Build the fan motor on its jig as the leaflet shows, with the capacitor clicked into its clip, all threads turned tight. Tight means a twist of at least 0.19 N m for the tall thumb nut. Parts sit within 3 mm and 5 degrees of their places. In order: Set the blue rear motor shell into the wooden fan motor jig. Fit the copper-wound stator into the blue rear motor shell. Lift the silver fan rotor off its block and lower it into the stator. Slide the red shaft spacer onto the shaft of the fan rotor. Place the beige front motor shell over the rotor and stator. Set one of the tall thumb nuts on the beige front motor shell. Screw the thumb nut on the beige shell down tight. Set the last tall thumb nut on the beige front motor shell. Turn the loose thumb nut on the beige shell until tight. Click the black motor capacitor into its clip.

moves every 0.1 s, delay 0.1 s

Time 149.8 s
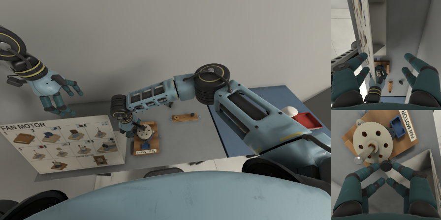C558 R451638304492600502475500403027t519479630i519521631m481510628r481490628e528560306 L405587310500600500489500599077t518547631i519453631m481453631r481546631e371540242 E492557

R503499488500422500500t500501500m500508502r500492502
R505499489500422500500t500500501m500509503r500491503
R507499490500426500500t500503501i500495500m500502503r500497503
R506499493500446500500t500504501m500500502
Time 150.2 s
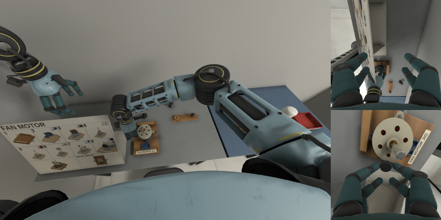C557 R451638301493600496549500413026t519480631i519522631m481516629r481484629e529561306 L405587310500600500489500599077t518547631i519453631m481453631r481546631e371540242 E492557

R504499496500473500500t500502499i500496499m500499500r500502500
R500500500500512500500t500505498i500492498m500494498r500507498
R497500504500545500500t500508496i500487495m500489495r500512495
R496499507500567501500t500509496i500486494m500488495r500512495
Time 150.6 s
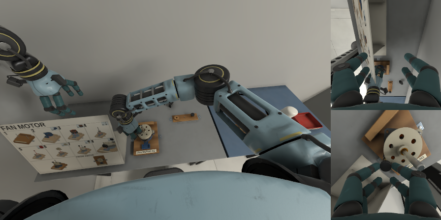C558 R452638299495600493580500440022t519481631i519519631m481516630r481484631e529561306 L405587310500600500489500599077t518547631i519453631m481453631r481546631e371540242 E492557

R496499509500576501500t500510497i500485494m500490496r500510496
R499499510500578501500e497496500
R501499511500578500500i500486495m500496499
R504499511500579500500
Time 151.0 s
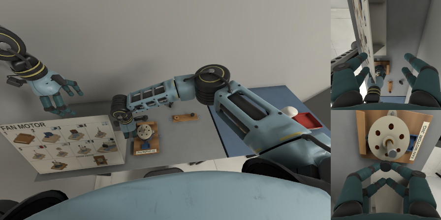C558 R451638303491600500503500400019t518482631i519517631m481507627r481494627e529560306 L405587310500600500489500599077t518547631i519453631m481453631r481546631e371540242 E492557

R505499510500575500500t500507498i500489496m500497499r500503499
R505499506500554500500t500502500i500496499m500499500r500501500
R503499503500525500500t500498500i500501500m500501500r500499500
R500499497500486500500t500496500i500503500m500503500r500497500
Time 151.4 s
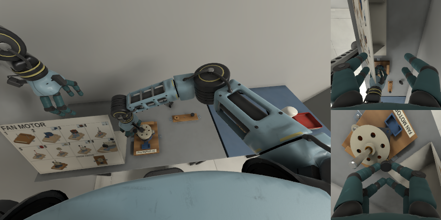C557 R452638306494600506434500425021t518482631i519519631m481507627r481493628e528560306 L405587310500600500489500599077t518547631i519453631m481453631r481546631e371540242 E492557

R498499493500454500500m500503500r500497500
R497499490500434500500t500498500m500503500
R498499489500425500500t500501500
R501499488500423500500t500501500m500506502r500493502
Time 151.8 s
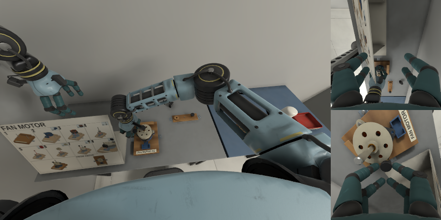C558 R451638304492600503465500406026t518479631i519521631m481510627r481491628e528560306 L405587310500600500489500599077t518547631i519453631m481453631r481546631e371540242 E492557

R503500488500422500500t500500501m500508502r500491502
R506500488500422501500t500499500m500509503r500490503
R507500490500426501500t500504500i500495500m500502502r500497502
R506499493500446500500
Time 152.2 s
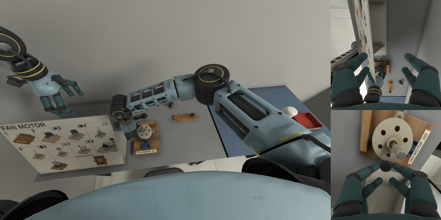C557 R452638300493600495558500419026t518479631i519521631m481517630r481482630e529561306 L405587310500600500489500599077t518547631i519453631m481453631r481546631e371540242 E492557

R504499496500473500500m500498501r500502501
R500499500500513500500t500502499i500496499m500498499r500503499
R497499504500545500500t500506497i500491496m500493497r500508497
R496499507500567500500t500509496i500486494m500488495r500512495
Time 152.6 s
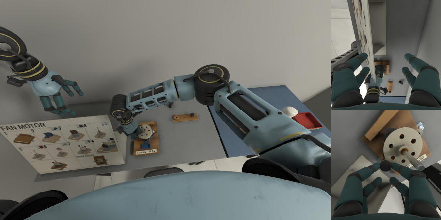C558 R452638299495600493576500435021t518481631i519518631m481516630r481484631e529561306 L405587310500600500489500599077t518547631i519453631m481453631r481546631e371540242 E492557

R496499509500575500500i500487495m500490496
R499499510500578501500t500510497i500486495m500492497r500508497
R501499511500578501500m500496499
R504499511500579500500r500503499
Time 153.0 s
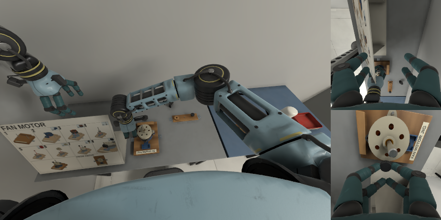C558 R451638303491600499503500400019t518482630i519517631m481507627r481493627e529560306 L405587310500600500489500599077t518547631i519453631m481453631r481546631e371540242 E492557

R505499510500575500500t500507498i500489496m500498499r500502499
R505499506500554500500t500502500i500496499m500499500r500501500e495497499
R503499502501525500500t500498500i500501500m500501500r500499500
R500499497501486500500t500496500i500503500m500503500r500497500
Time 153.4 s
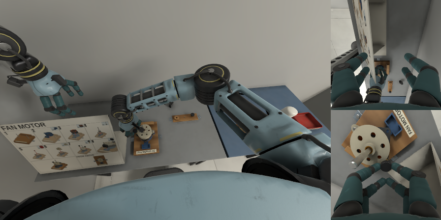C557 R452638306494600505434500425021t518482631i519519631m481507627r481493627e528560306 L405587310500600500489500599077t518547631i519453631m481453631r481546631e371540242 E492557

R498499494500455500500
R497499490500434500500
R499500489500425500500t500501500i500500499m500505501r500495501
R501500488500423500500t500501500i500499500m500505501r500495501
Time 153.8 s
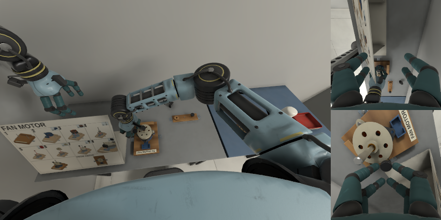C558 R451638304492600502475500403027t518479631i519521631m481509627r481491627e528560306 L405587310500600500489500599077t518547631i519453631m481453631r481546631e371540242 E492557

R503499488500422500500i500499500m500508502r500492502
R505499488500422500500t500499500i500500501m500507502r500493502
R507499490500426500500t500504500i500496500m500503503r500497503
R506500493500446500500m500500502
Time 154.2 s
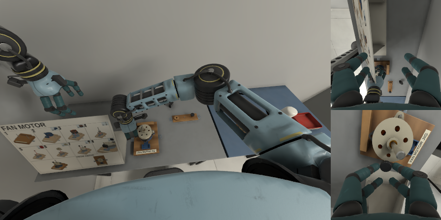C558 R452638300493600495558500419025t518479631i519521631m481517629r481483629e528560306 L405587310500600500489500599077t518547631i519453631m481453631r481546631e371540242 E492557

R504499496500473500500t500501501i500496500
R500499500500512500500t500501499i500496498m500498499r500502499
R497499504500545500500t500505498i500490496m500493497r500507497
R496500507500567501500t500509496i500486494m500489495r500511495
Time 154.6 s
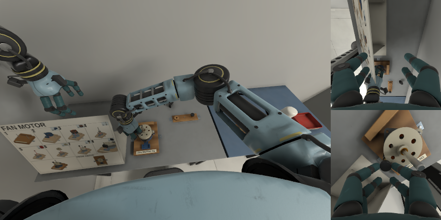C558 R452638299495600493576500435022t518481631i519518631m481516630r481484630e528561306 L405587310500600500489500599077t518547631i519453631m481453631r481546631e371540242 E492557

R496499509500576501500i500487495
R498499511500578501500t500510497i500486495m500492497r500508497
R501499511500578500500m500496499r500504499
R504499511500579500500
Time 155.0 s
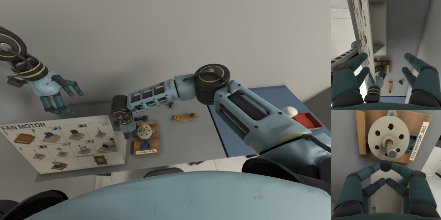C557 R451638302491600499514500401019t518482630i519517630m481507626r481493627e529560306 L405587310500600500489500599077t518547631i519453631m481453631r481546631e371540242 E492557

R505499510500575500500
R505499507500554500500
R504499503500530500500
hold
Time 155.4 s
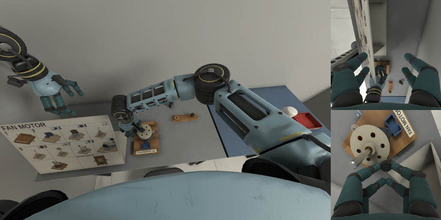C557 R452638306494600505434500425019t518483630i519518631m481507627r481493627e528560306 L405587310500600500489500599077t518547631i519453631m481453631r481546631e371540242 E492557

hold
R501499500
hold
Rt500504499i500492498m500499500r500501500
R501499499501499500500t499500500i500499500m500499500r500499500
R500499498501486500500t500498500i500502500m500502500r500498500
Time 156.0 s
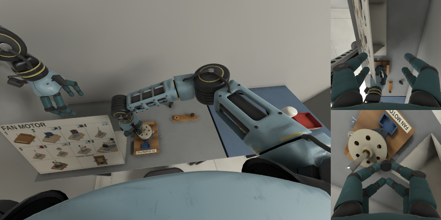C557 R452638306494600506429500429020t518482630i519518631m481507627r481493627e528560306 L405587310500600500489500599077t518547631i519453631m481453631r481546631e371540242 E492557

R498499495501462500500t500497500i500503500m500503500r500497500
R497500491500441500500
R498500489500428500500t500499500
R500500488500424500500t500501500
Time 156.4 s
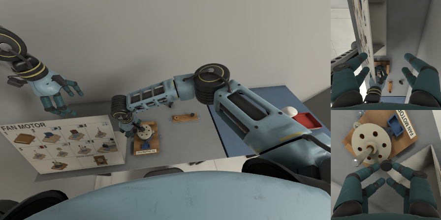C558 R451638304492600503465500406026t518480631i519521631m481509627r481490627e528560306 L405587310500600500489500599077t518547631i519453631m481453631r481546631e371540242 E492557

R502499488500423500500t501500500i500499500m500507502r500493502
R504499488500422500500i500499500m500509503r500491503
R507499489500422500500i500499500m500509503
R507499491500435500500t500504500i500495500m500502502r500498502
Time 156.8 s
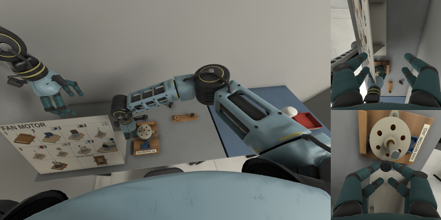C558 R451638301493600496549500413025t519480631i519521631m481515629r481484629e529561306 L405587310500600500489500599077t518547631i519453631m481453631r481546631e371540242 E492557

R505499494500458500500
R502500498500493500500t500499501i500498500m500501501r500499501
R498500502500530500500t500502499i500495498m500497499r500503499
R496500506500557500500t500505498i500490496m500492497r500508497
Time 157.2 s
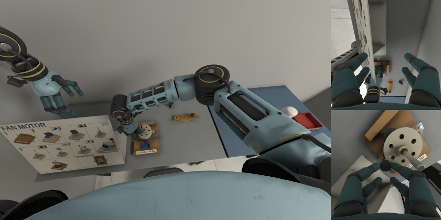C558 R452638299495600493582500442022t519481631i519519631m481517631r481483631e529561306 L405587310500600500489500599077t518547631i519453631m481453631r481546631e371540242 E492557

R496499509500572500500t500509496i500486494m500487495r500513495
R497499510500577500500i500487495
R499499511500578501500t500510497i500486495m500492497r500508497e497496500
R502499511500579501500
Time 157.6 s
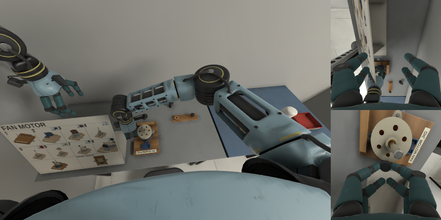C557 R451638302492600498514500401019t519482630i519517631m481507627r481493627e529561306 L405587310500600500489500599077t518547631i519453631m481453631r481546631e371540242 E492557

R505499510501579501500
R505499508500565500500t500504499i500492498m500499500r500502500
R504499505500541500500t500499500i500499500m500501500r500499500
R502499500500506500500t500497500i500502500m500502500r500498500
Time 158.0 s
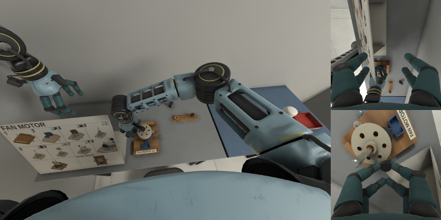C557 R452638306493600505437500422020t519482630i519518631m481507627r481493627e528559306 L405587310500600500489500599077t518547631i519453631m481453631r481546631e371540242 E492557

R499499496500469500500i500502500m500503500r500497500
R498499492500442500500m500502500
R498500489500428500500t500501500
R500500488501424500500i500500499
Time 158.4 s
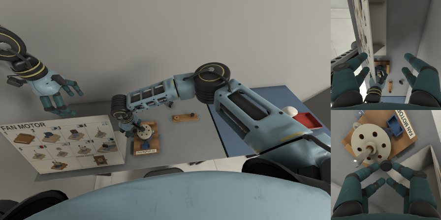C557 R451638305492600504456500410025t519480630i519521631m481509627r481491627e528559306 L405587310500600500489500599077t518547631i519453631m481453631r481546631e371540242 E492557

R502499487501423500500
R504499488500422500500m500506501r500495501
R506499489500422500500
R506500491500435500500t500499501i500497501m500506504r500494504
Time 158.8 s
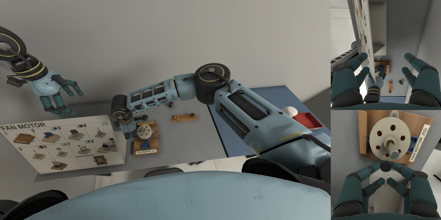C558 R451638301493600496549500413024t519480631i519521630m481512628r481488628e528560306 L405587310500600500489500599077t518547631i519453631m481453631r481546631e371540242 E492557

R505499494500458500500m500503503
R502499498500493500500
R498499503500530500500t500503499i500498499r500501500
R496500506500557500500t500507498i500492497m500494498r500507497
